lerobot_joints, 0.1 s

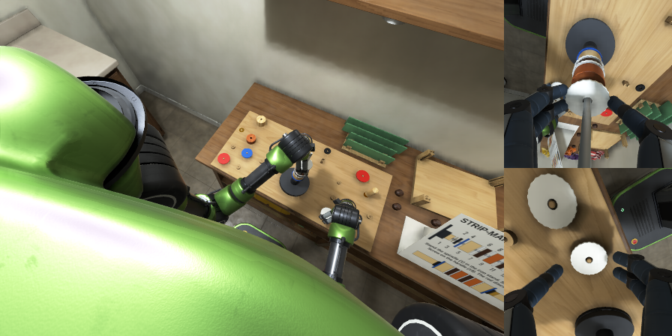R joints -8 -21 113 -20 -56 -140, 395 -201 56, 3 8 -100, -91 42 0, 66, tips 0 -43 145, 12 41 147, -12 41 147. L joints -29 -1 124 -15 -81 -133, 466 4 236, 8 -32 -94, 97 25 0, 51, tips 0 34 145, 12 -34 146, -12 -34 147. Torso joints 738. Base. Camera 83 29 911, 35 20 -91, 50 -87 0
{"right_j1.pos": -7.6, "right_j2.pos": -20.9, "right_j3.pos": 112.6, "right_j4.pos": -20.4, "right_j5.pos": -56.2, "right_j6.pos": -139.9, "right_grip.pos": 53, "right_thumb_x.pos": 0.0, "right_thumb_y.pos": -42.5, "right_thumb_z.pos": 145.4, "right_index_x.pos": 11.5, "right_index_y.pos": 41.0, "right_index_z.pos": 146.8, "right_middle_x.pos": -11.5, "right_middle_y.pos": 41.2, "right_middle_z.pos": 146.8, "left_j1.pos": -28.6, "left_j2.pos": -1.0, "left_j3.pos": 123.5, "left_j4.pos": -14.7, "left_j5.pos": -81.4, "left_j6.pos": -133.3, "left_grip.pos": 41, "left_thumb_x.pos": 0.0, "left_thumb_y.pos": 34.4, "left_thumb_z.pos": 145.3, "left_index_x.pos": 11.5, "left_index_y.pos": -34.1, "left_index_z.pos": 146.3, "left_middle_x.pos": -11.5, "left_middle_y.pos": -33.8, "left_middle_z.pos": 146.6, "t1.pos": 738.4, "forward.pos": 0.0, "left.pos": 0.0, "turn_left.pos": 0.0}

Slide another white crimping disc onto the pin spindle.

{"right_j1.pos": -7.6, "right_j2.pos": -20.9, "right_j3.pos": 112.5, "right_j4.pos": -20.4, "right_j5.pos": -56.2, "right_j6.pos": -139.9, "right_grip.pos": 53, "right_thumb_x.pos": 0.0, "right_thumb_y.pos": -42.8, "right_thumb_z.pos": 145.4, "right_index_x.pos": 11.5, "right_index_y.pos": 41.2, "right_index_z.pos": 146.8, "right_middle_x.pos": -11.5, "right_middle_y.pos": 41.5, "right_middle_z.pos": 146.8, "left_j1.pos": -28.6, "left_j2.pos": -2.4, "left_j3.pos": 121.5, "left_j4.pos": -14.8, "left_j5.pos": -77.9, "left_j6.pos": -132.3, "left_grip.pos": 29, "left_thumb_x.pos": 0.0, "left_thumb_y.pos": 33.9, "left_thumb_z.pos": 145.3, "left_index_x.pos": 11.5, "left_index_y.pos": -33.6, "left_index_z.pos": 146.3, "left_middle_x.pos": -11.5, "left_middle_y.pos": -33.3, "left_middle_z.pos": 146.6, "t1.pos": 738.4, "forward.pos": 0.0, "left.pos": 0.2, "turn_left.pos": 0.0}
